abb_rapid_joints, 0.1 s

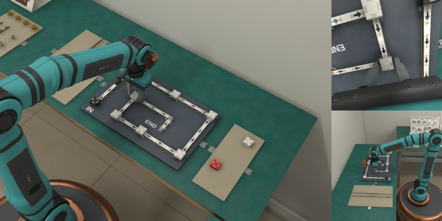R joints 17 -8 121 0 67 -4, 524 -145 31, 0 0 -100, 23 97 0, 39. Camera -392 -541 1179, 60 18 -78, 36 -93 7
MoveAbsJ [17.3,-8.2,121.2,-0.2,66.7,-3.7], vmax, fine, tool0;
g_MoveTo 39.1;

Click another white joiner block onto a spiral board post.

MoveAbsJ [17.2,-8.2,121.1,-0.2,66.9,-3.6], vmax, fine, tool0;
